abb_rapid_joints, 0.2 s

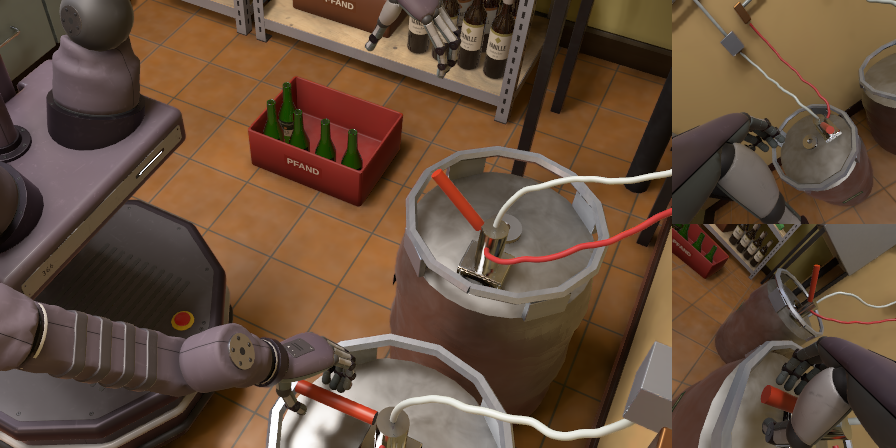R joints 30 53 24 110 -140 -5 39, 626 -96 567, 26 0 -97, 25 97 7, 45, tips 15 12 139, 21 72 140, 4 72 141, -12 73 136, -27 76 121. L joints -7 2 -23 117 -14 21 -11, 525 411 814, 0 0 -100, -100 0 0, 114, tips 15 24 137, 21 -109 141, 4 -109 140, -13 -110 136, -28 -111 118. Torso joints 302. Camera 919 -581 1636, -30 57 -77, 88 47 0
T_ROB_R: MoveAbsJ [29.9,52.9,24.5,109.9,-140.0,-5.4,39.4], vmax, fine, tool0;
T_ROB_R: g_MoveTo 44.9;
T_ROB_R: Set_thumb [14.6,12.0,139.4];
T_ROB_R: Set_index [21.0,71.9,140.5];
T_ROB_R: Set_middle [4.1,71.8,140.7];
T_ROB_R: Set_ring [-12.5,72.6,136.0];
T_ROB_R: Set_little [-27.3,75.6,120.7];
T_ROB_L: MoveAbsJ [-7.5,1.9,-23.1,116.6,-14.4,21.3,-10.6], vmax, fine, tool0;
T_ROB_L: g_MoveTo 114.2;
T_ROB_L: Set_thumb [15.1,24.4,137.4];
T_ROB_L: Set_index [21.0,-109.2,140.6];
T_ROB_L: Set_middle [4.0,-109.3,140.5];
T_ROB_L: Set_ring [-12.5,-110.0,135.9];
T_ROB_L: Set_little [-28.1,-111.1,118.1];
Set_torso [302.1];

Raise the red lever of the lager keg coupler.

T_ROB_R: MoveAbsJ [30.9,53.6,25.4,109.7,-140.3,-4.9,38.8], vmax, fine, tool0;
T_ROB_R: g_MoveTo 35.0;
T_ROB_R: Set_thumb [14.6,17.2,139.3];
T_ROB_R: Set_index [21.0,67.7,140.4];
T_ROB_R: Set_middle [4.1,67.7,140.7];
T_ROB_R: Set_ring [-12.5,67.6,136.0];
T_ROB_R: Set_little [-27.3,70.6,120.7];
